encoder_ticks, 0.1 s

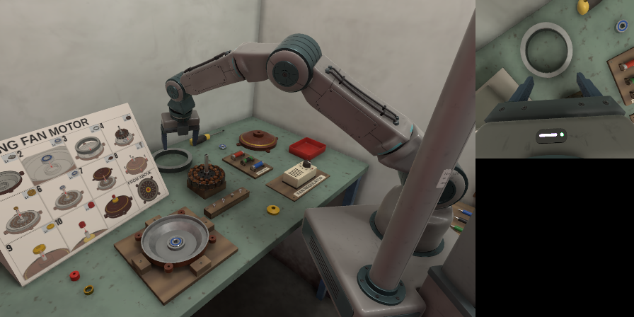R joints -64 53 -20 66 6 50 39, 502 542 109, 28 6 -96, 21 -98 0, 88. Torso joints 515. Camera -415 515 590, 85 -16 -51, -16 -99 5
1315,2653,1825,2796,2116,2617,2488,88,515

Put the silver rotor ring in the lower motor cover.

1360,2751,1840,2633,2109,2645,2451,88,514
